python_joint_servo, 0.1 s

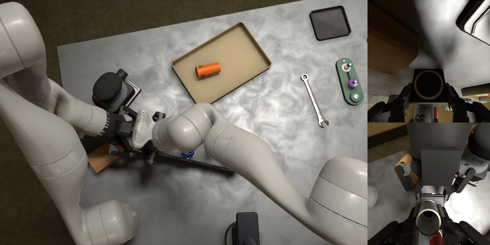R joints 83 42 24 93 -41 31 -138, 268 253 105, 8 37 -93, 98 -22 -1, 33. L joints -17 43 16 133 -51 51 4, 284 284 47, -16 -62 -77, 97 -25 0, 60. Camera 106 165 1092, 21 -1 -98, -3 -100 0
right.servo_j([1.452, 0.733, 0.417, 1.626, -0.710, 0.538, -2.414])
right.gripper.move(0.033)
left.servo_j([-0.290, 0.748, 0.272, 2.325, -0.884, 0.893, 0.075])
left.gripper.move(0.060)

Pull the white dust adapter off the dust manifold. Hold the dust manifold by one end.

right.servo_j([1.550, 0.741, 0.523, 1.624, -0.703, 0.547, -2.603])
right.gripper.move(0.000)
left.servo_j([-0.291, 0.755, 0.269, 2.331, -0.899, 0.877, 0.083])
left.gripper.move(0.050)
